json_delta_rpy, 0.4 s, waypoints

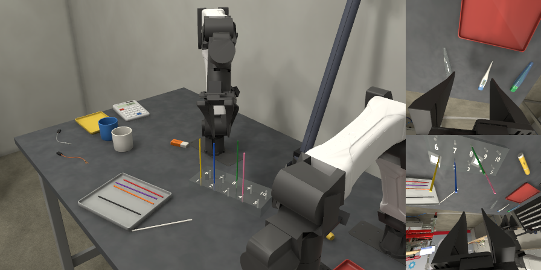R 221 -102 201, 37 36 -86, -60 80 7, 34. L 399 296 109, -5 -1 -100, 5 100 -2, 75. Camera 822 521 655, -58 -67 -47, -75 66 -2

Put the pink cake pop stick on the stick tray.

{"right": {"position": {"x": -33.5, "y": 50.5, "z": -5.5}, "rotation": {"roll": -0.6, "pitch": -7.0, "yaw": 7.6}}}
